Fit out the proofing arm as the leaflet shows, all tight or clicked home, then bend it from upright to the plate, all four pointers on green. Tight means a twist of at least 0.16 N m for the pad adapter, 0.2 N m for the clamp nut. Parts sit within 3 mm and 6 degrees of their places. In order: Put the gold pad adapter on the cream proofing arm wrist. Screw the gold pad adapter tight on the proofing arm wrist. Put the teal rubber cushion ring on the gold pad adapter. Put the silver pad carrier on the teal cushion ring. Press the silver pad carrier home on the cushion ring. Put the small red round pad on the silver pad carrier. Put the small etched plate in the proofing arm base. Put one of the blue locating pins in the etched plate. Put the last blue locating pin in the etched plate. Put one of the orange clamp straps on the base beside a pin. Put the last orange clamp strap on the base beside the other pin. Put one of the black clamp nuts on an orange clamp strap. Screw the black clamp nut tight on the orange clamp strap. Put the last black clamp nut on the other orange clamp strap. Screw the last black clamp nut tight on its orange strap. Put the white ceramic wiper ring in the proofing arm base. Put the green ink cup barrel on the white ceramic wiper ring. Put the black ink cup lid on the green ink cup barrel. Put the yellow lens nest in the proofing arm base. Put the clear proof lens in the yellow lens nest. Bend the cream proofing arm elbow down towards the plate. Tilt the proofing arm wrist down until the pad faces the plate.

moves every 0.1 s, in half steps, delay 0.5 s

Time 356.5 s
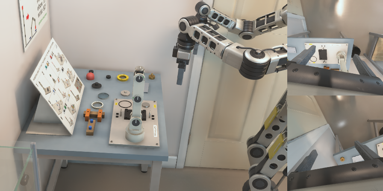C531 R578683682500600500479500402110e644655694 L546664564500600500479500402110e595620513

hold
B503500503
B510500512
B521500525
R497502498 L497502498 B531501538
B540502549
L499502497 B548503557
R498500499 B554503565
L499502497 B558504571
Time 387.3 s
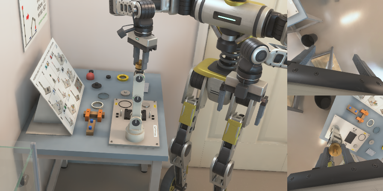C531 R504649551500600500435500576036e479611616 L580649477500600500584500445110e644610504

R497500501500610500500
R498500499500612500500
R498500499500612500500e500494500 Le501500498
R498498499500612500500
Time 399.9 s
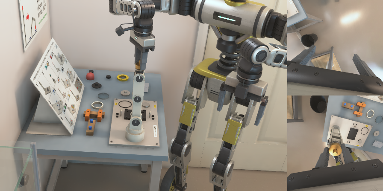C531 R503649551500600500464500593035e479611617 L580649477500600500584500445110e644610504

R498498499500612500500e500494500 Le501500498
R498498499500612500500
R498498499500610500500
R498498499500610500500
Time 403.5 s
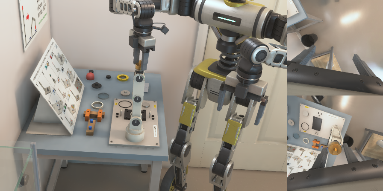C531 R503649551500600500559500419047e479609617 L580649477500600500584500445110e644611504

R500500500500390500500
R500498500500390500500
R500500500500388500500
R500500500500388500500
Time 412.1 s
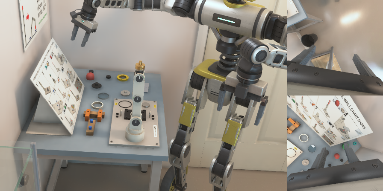C531 R429668641467594497418473550050e499628691 L580649477500600500584500445110e644612504

R450518559483534509500e502528489
R449516561483534509504e498532483
R451518562483532509500e494532478
R451518562483532509500e491526476
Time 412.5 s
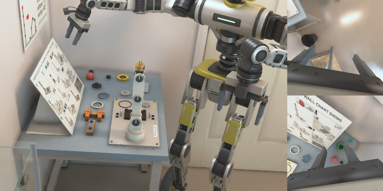C531 R417672656459591496438475575050e502633693 L580649477500600500584500445110e644612504

R452520560481532510500e486518476
R452518560481532510500e482508476
R454516556482530508500
R458514549484526507503
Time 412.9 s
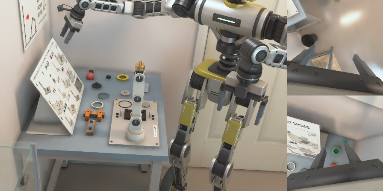C531 R408676668454589496458482589054e502638691 L580649477500600500584500445110e644612504

R472518532490518506500
R486520517495508504494
R494512506
hold
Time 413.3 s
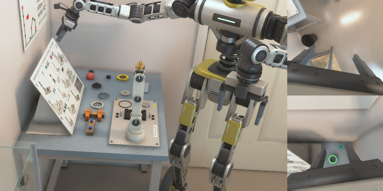C531 R397680681447585496481493598054e499641685 L580649477500600500584500445110e644612504

R500500500500502500500
hold
R500498500500500500500
hold
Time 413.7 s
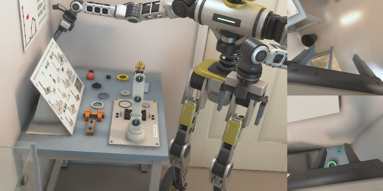C531 R392684688444583496492500600051e495640682 L580649477500600500584500445110e644612504

hold
hold
R500504500 L500504500
R500512500e498512499 L500512500e500512500
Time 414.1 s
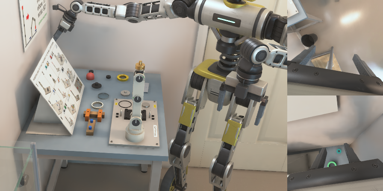C531 R392684688444583496493500600051e495640682 L580649477500600500584500445110e644612504

R500526500e500526500 L500524500e500526500
R500538500e500538500 L500538500e500538500
R500546500e499542497 L500546500e500544500
R500548500e499540497 L500548500e502542501
R500542500e498538499 L500542500e502538501
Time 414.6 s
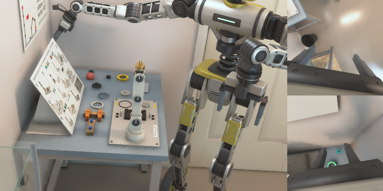C531 R392685688444583496493500600051e495640682 L580650477500600500583500445110e644612504

R500538500e500538500 L500538500e500538500
R500536500e500538500 L500536500e500536500
R500538500e500538500 L500538500e500538500
R500536500e500538500 L500536500e500538500
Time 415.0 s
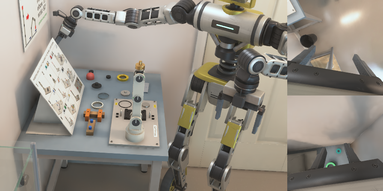C531 R392695688444583496493500600051e495649681 L580660477500600500584500445110e644622504

R500538500e500538500 L500538500e500538500
R500538500e500538500 L500538500e500538500
R500538500e500538500 L500538500e500538500
R500536500e499536502 L500536500e500536500
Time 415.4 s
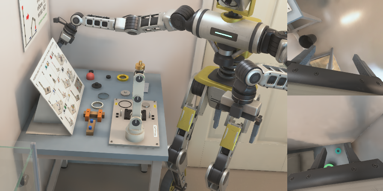C531 R392703688444583496493500600051e495658681 L580668477500600500584500445110e644630504

R500538500e500538500 L500538500e500538500
R500536500e500538500 L500536500e500538500
R500534500e500536500 L500536500e500536500
R500528500e499534502 L500528500e498532499
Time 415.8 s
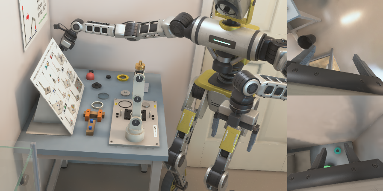C531 R392712688444583496493500600051e495666681 L580676477500600500584500445110e644638504

R500516500e501524503 L500516500e498522499
hold
hold
hold
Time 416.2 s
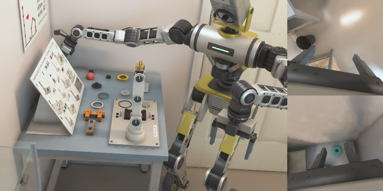C531 R392720688444583496493500600051e495674681 L580685477500600500584500445110e644646504

hold
hold
R498510499
R498522499
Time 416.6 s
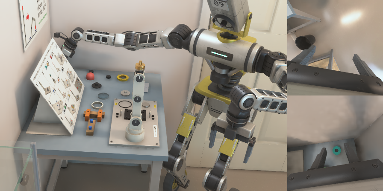C531 R392721688444583496493500600051e495677681 L580686477500600500584500445110e644649504

R498536499
R498546499
R498542499
R500528500
R502514501
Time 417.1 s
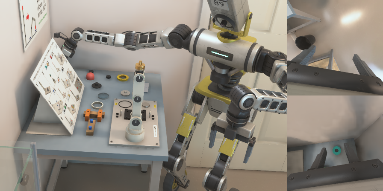C531 R392722688444583496493500600051e495677681 L580686477500600500584500445110e644649504

hold
hold
R500500500500500500467
hold
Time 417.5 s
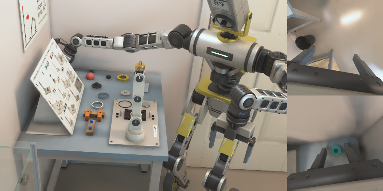C531 R392732687444583496493500600051e493679678 L580687477500600500584500445110e644649504

hold
hold
hold
hold
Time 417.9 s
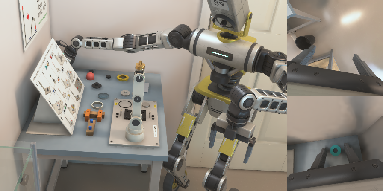C531 R392733688444583496493500600051e493680678 L580687477500600500584500445110e644649504

R500496500 L500496500
R500488500e498482503 L500488500e500488500
R500476500e498468503 L500474500e500474500
R500462500e497458501 L500464500e500462500
R500452500e499454502 L500454500e500456500
R500444500e500450504 L500444500e498450499
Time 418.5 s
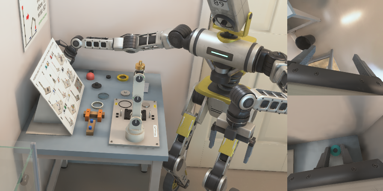C531 R392732688444583496493500600031e494680678 L580686477500600500584500445110e644649504

R500444500e500452504 L500444500e498450499
R500452500e499456502 L500452500e500454500
R502458501e498458499 L500460500e500458500
R502458501e500456500 L500458500e500456500
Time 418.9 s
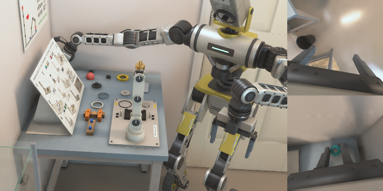C531 R392726688444583496493500600031e493674679 L580680477500600500584500445110e644644504

R500458500e498456499 L500456500e500456500
R500458500e498456499 L500456500e500456500
R500456500e498456499 L500456500e500456500
R500456500e498456499 L500456500e500454500
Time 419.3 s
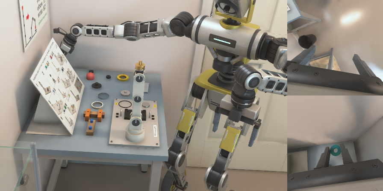C531 R392714688444583496493500600031e494663679 L580668477500600500584500445110e644633504

R500456500e498456499 L500458500e500456500
R500462500e499456497 L500462500e500458500
R500472500e498462496 L500474500e502466501
R500486500 L500486500
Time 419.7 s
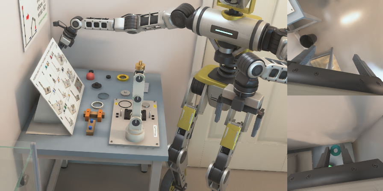C531 R392705688444583496493500600030e494654679 L580659477500600500584500445110e644624504

hold
R500500500
L500498500
hold
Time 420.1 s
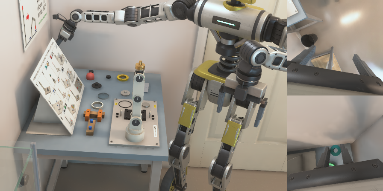C531 R392695688444583496493500600031e493642679 L580649477500600500584500445110e644612504

hold
R502492497
R504482493501498498500
R518472476503490495500
R538466455508480491500
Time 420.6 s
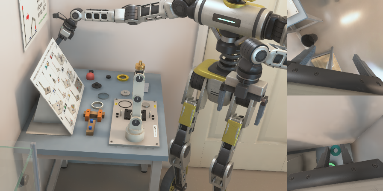C531 R392695688444583496493500600030e494642679 L580649477500600500584500445110e644612504

R554464439511472488500e531512530
R561460427510468487500e526512522
R563458423508466486500e520504518
R563458423509464484500e511498513
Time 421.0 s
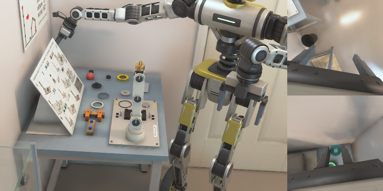C531 R393691685445584495490499599030e495641681 L580649477500600500584500445110e644612504

R564460421508464486500
R564458421507464488500
R564458421507464488500
R564456421505464487500
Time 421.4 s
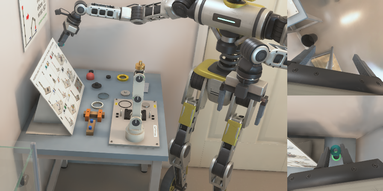C531 R404684672453588492471493595030e501643686 L580649477500600500584500445110e644612504

R564456421504462489500e487486495
R564456421502462489500e484486491
R564456421502462489500e481470496
R564456421502462489500e477458496
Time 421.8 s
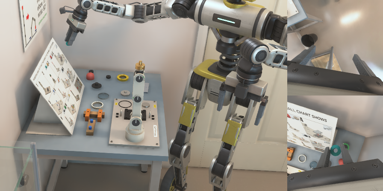C531 R419673653465593486443491582031e502641689 L580649477500600500584500445110e644612504

R564456421499462490500e474454492
R564456421498462492500e475452490
R564456421496462491500e474458485
R564454421496462491500e471456479
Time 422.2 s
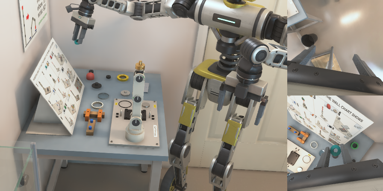C531 R431665639476595481425494565031e500639689 L580649477500600500584500445110e644612504

R562454420495462493500e472452477
R564454421494464494500
R563456423492464493500
R562458425491462492500
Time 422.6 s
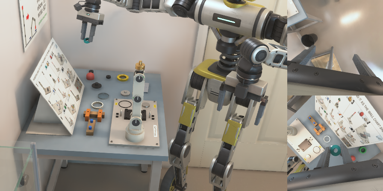C531 R447654620489596475408499539031e494627687 L580649477500600500584500445110e644612504

R559460426490462494500
R558466427489464496500
R557472429488464497500
R556478431486464496500
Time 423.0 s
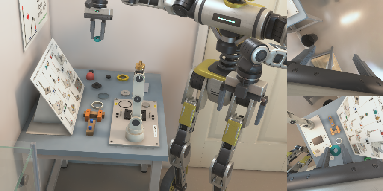C531 R459646605499596471401504515031e489619682 L580649477500600500584500445110e644612504

R554484434486466496500
R552490438486466496500
R551494439483466497500
R548496440482466499500e493472464
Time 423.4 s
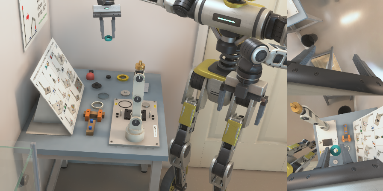C531 R472638589512593466401508487031e484608675 L580649477500600500584500445110e644612504

R546498444482468499500
R543496446482472499500
R532504461487478499500
R517514478492488498500
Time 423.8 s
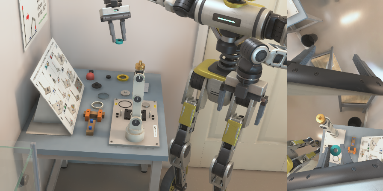C531 R485635573525589461410506457030e481600664 L580649477500600500584500445110e644612504

R507514492497496498500
R501506498
R500502500
hold
